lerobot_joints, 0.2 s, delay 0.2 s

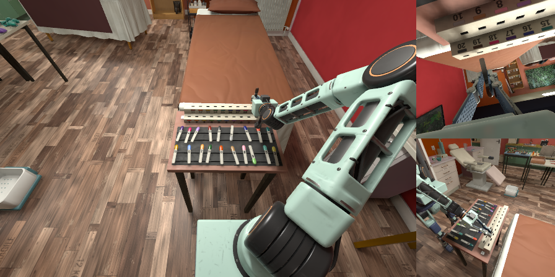R joints 46 56 37 116 -8 -44 -32, 693 -109 137, 91 -1 -41, 0 100 -2, 13. Torso joints 437. Base. Camera -5 135 713, 61 0 -80, 0 -100 0
{"j1.pos": 45.9, "j2.pos": 55.8, "j3.pos": 37.1, "j4.pos": 115.9, "j5.pos": -7.7, "j6.pos": -43.6, "j7.pos": -32.0, "grip.pos": 9, "t1.pos": 437.3, "forward.pos": 0.0, "left.pos": 0.0, "turn_left.pos": 0.0}

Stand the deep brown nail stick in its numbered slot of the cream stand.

{"j1.pos": 46.4, "j2.pos": 59.9, "j3.pos": 36.7, "j4.pos": 115.6, "j5.pos": -12.1, "j6.pos": -48.8, "j7.pos": -31.6, "grip.pos": 6, "t1.pos": 437.4, "forward.pos": 0.1, "left.pos": 0.0, "turn_left.pos": 0.0}
